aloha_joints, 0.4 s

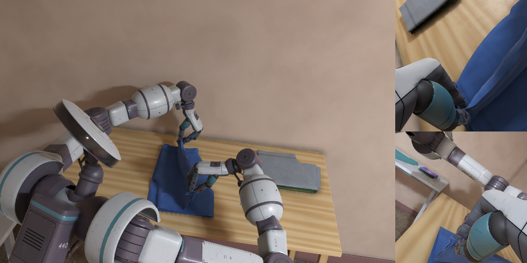R joints 88 53 -42 109 130 -82 -61, 591 -138 123, -16 41 -90, -33 83 44, 0, tips 20 45 154, 29 63 155, 6 61 153. L joints 123 19 -75 52 86 -90 -37, 937 128 78, -17 41 -90, -32 84 44, 0, tips 22 -43 154, 28 -65 155, 6 -62 154. Torso joints 269. Base. Camera -624 -811 1224, 75 42 -52, 51 -86 5
[2.143, 0.340, -1.315, 0.904, 1.496, -1.570, -0.643, 0.00, 0.022, -0.043, 0.154, 0.028, -0.065, 0.155, 0.006, -0.062, 0.154, 1.537, 0.922, -0.735, 1.901, 2.267, -1.423, -1.073, 0.00, 0.020, 0.045, 0.154, 0.029, 0.063, 0.155, 0.006, 0.061, 0.153, 0.269, 0.000, 0.000, 0.000]

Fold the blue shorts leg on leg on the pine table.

[2.143, 0.336, -1.317, 0.901, 1.492, -1.568, -0.643, 0.00, 0.025, -0.076, 0.141, 0.028, -0.043, 0.146, 0.006, -0.054, 0.150, 1.533, 0.923, -0.735, 1.897, 2.267, -1.426, -1.078, 0.00, 0.024, 0.075, 0.142, 0.029, 0.042, 0.146, 0.007, 0.055, 0.150, 0.269, 0.000, 0.000, 0.000]
